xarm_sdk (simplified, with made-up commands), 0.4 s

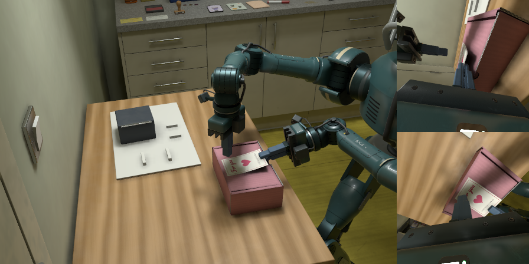R 537 -247 132, -1 0 -100, -97 -25 1, 0. L 444 -197 93, 84 -49 -24, -21 11 -97, 0. Base. Camera 1157 391 760, -54 -65 -54, -75 66 -5
right.set_servo_cartesian([536.5, -246.8, 132.3, 179.5, -0.2, -75.4])
right.set_gripper_position(0)
left.set_servo_cartesian([444.1, -197.5, 92.7, -103.8, -0.4, -120.4])
left.set_gripper_position(1)
base.move(0.0, 0.0, 0.0)

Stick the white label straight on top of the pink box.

right.set_servo_cartesian([530.5, -244.3, 112.9, 179.5, -0.2, -75.4])
left.set_servo_cartesian([444.2, -197.4, 93.2, -103.7, -0.4, -120.4])
base.move(0.0, -0.1, 0.0)
